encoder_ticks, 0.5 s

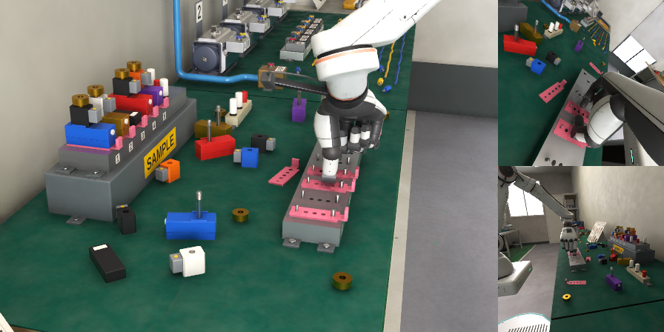R joints -32 15 114 -60 90 110, 486 116 30, -1 -2 -100, 2 -100 2, 11, tips 25 43 155, 25 87 157, 9 64 89, -14 61 80, -31 59 72. Torso joints 396. Base. Camera 350 1157 517, 24 -88 -41, -96 -27 2
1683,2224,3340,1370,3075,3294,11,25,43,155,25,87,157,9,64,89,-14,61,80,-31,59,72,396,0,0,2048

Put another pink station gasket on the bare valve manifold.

1682,2225,3341,1371,3074,3296,16,25,40,155,24,90,156,9,64,89,-15,60,80,-30,59,72,396,0,0,2048
